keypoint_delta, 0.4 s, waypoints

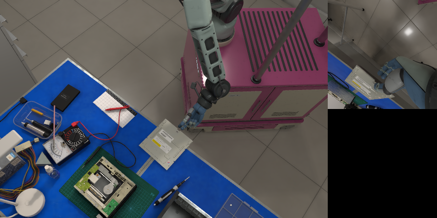R 143 1092 480, -66 0 -75, -1 100 0, 19, tips 13 24 104, 20 56 105, 5 55 105, -8 33 55, -18 33 50. Camera 1098, 5 89 45, 100 -6 0

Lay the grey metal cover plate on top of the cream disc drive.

R480504472500495501499504500t500500500i500500500m500500500r500500500l500500500
